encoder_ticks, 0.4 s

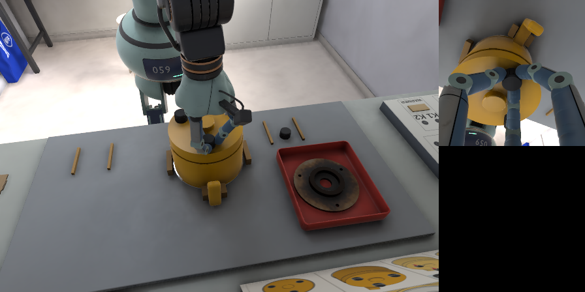R joints -9 31 91 -2 50 100, 525 81 141, 1 0 -100, 0 -100 0, 19, tips 0 -17 146, 17 5 145, -14 12 146. Torso joints 273. Base. Camera 881 53 518, -66 9 -74, 16 99 -2
1951,2403,3080,2031,2613,3181,19,0,-17,146,17,5,145,-14,12,146,273,0,0,2048

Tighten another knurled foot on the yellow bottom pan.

1951,2402,3081,2030,2614,3129,20,0,-19,146,16,7,146,-17,11,146,273,0,0,2048
